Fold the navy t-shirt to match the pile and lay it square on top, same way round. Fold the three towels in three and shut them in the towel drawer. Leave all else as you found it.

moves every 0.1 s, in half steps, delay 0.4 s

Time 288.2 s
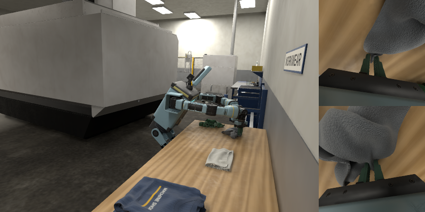C512 R688666695500600500595500530013e613604678 L697671744501600500400501491012e671603814

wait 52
R500482500 L500486500500504500500
R500462500 L500468500500506500500
R498452500 L500458500500506500500
R498456500 L500460500500506500500
R498454498 L500458500500508500500
R498454500500498500500 L500456500500510498500
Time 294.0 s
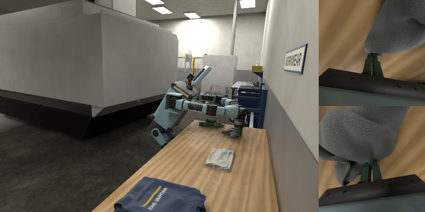C512 R688664695500600500595500530007e613603677 L697670744500600500400500493004e671603814

R498456500499498496500 L502454500501516494500e499470508
R498456500497498492500 L502454500499526492500e501470506
R498456498497496492500e487470478 L504452501499530490500e498472512
R497456496497496492500 L504452502499530490500e500474512
R495454495495498489500 L504450502500530488500e498468516
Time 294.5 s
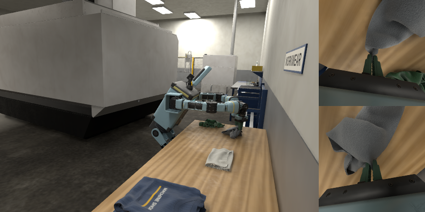C512 R687651694500600500595500531007e612597676 L698659744500600500400500500004e671597815

R493456495495498489500 L503450504500530488500
R493456495495498489500 L503448504499530490500
R491460495495498491500 L505448505501530490500
R491454493495496491500 L505444505499530490500
R489456493497496492500 L503442504499530490500
